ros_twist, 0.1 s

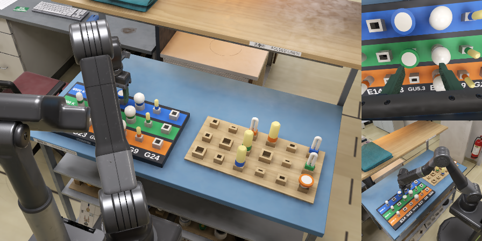R 547 290 996, 0 0 -100, -1 -100 0, 64. Base. Camera -411 -335 1997, 66 25 -71, 36 -93 1

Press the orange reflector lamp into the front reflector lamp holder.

twist: {linear: {x: -0.023, y: -0.277, z: 0.033}, angular: {x: 0.00, y: 0.00, z: 0.00}}
gripper: {position: 0.064}
cmd_vel: {linear: {x: 0.000, y: 0.000}, angular: {z: 0.00}}
